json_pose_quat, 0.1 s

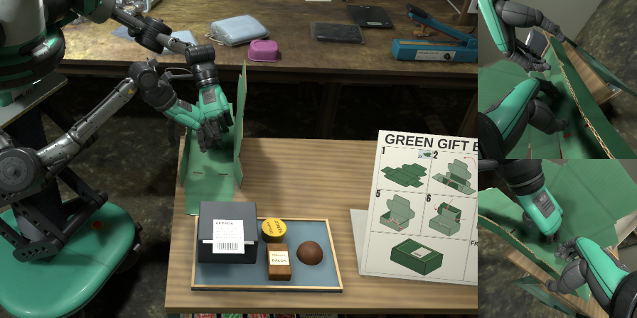R 520 27 886, -4 -2 -100, 86 51 -4, 55, tips 15 11 125, 21 78 126, 4 83 126, -12 82 122, -27 82 111. L 553 135 839, 32 12 -94, -45 89 -4, 49, tips 15 -15 124, 24 -79 125, 6 -79 125, -10 -40 66, -22 -39 60. Base. Camera 976 -828 1639, -27 72 -64, 92 39 6
{"right": {"position": [0.520, 0.027, 0.886], "rotation": [0.012, -0.493, -0.870, 0.017], "gripper": 0.055, "thumb": [0.015, 0.011, 0.125], "index": [0.021, 0.078, 0.126], "middle": [0.004, 0.083, 0.126], "ring": [-0.012, 0.082, 0.122], "little": [-0.027, 0.082, 0.111]}, "left": {"position": [0.553, 0.135, 0.839], "rotation": [0.169, -0.229, 0.958, 0.020], "gripper": 0.049, "thumb": [0.015, -0.015, 0.124], "index": [0.024, -0.079, 0.125], "middle": [0.006, -0.079, 0.125], "ring": [-0.010, -0.040, 0.066], "little": [-0.022, -0.039, 0.060]}, "base": [0.000, 0.000, 0.000]}

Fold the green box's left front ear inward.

{"right": {"position": [0.523, 0.028, 0.879], "rotation": [0.013, -0.493, -0.870, 0.017], "gripper": 0.047, "thumb": [0.015, 0.015, 0.125], "index": [0.021, 0.073, 0.126], "middle": [0.004, 0.078, 0.126], "ring": [-0.012, 0.077, 0.122], "little": [-0.028, 0.088, 0.109]}, "left": {"position": [0.553, 0.138, 0.821], "rotation": [0.161, -0.228, 0.960, 0.033], "gripper": 0.059, "thumb": [0.019, -0.010, 0.124], "index": [0.027, -0.088, 0.126], "ring": [-0.010, -0.040, 0.067], "little": [-0.021, -0.039, 0.059]}}
